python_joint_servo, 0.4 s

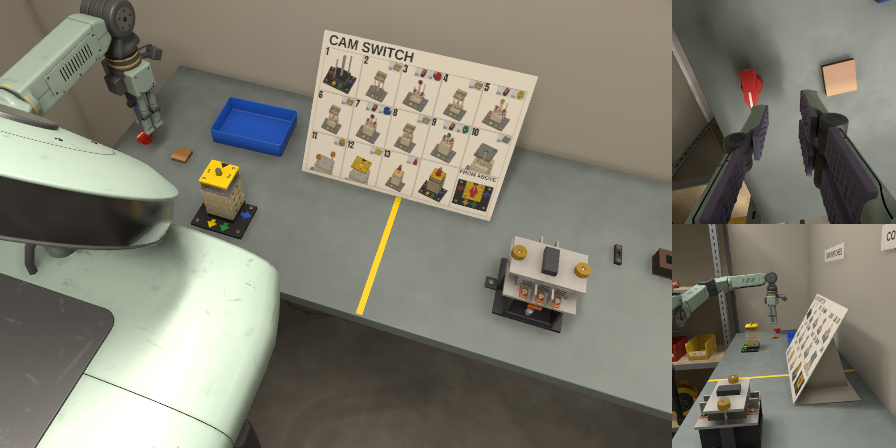R joints -81 108 89 84 72 93 11, 673 344 91, -1 -1 -100, -24 -97 1, 26. Torso joints 579. Base. Camera -18 -299 885, 57 17 -80, 32 -95 2
arm.servo_j([-1.413, 1.882, 1.554, 1.458, 1.252, 1.627, 0.188])
arm.gripper.move(0.026)
torso.move(0.579)
base.move(0.000, 0.000, 0.000)

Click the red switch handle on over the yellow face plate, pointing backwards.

arm.servo_j([-1.368, 1.836, 1.615, 1.350, 1.303, 1.591, 0.179])
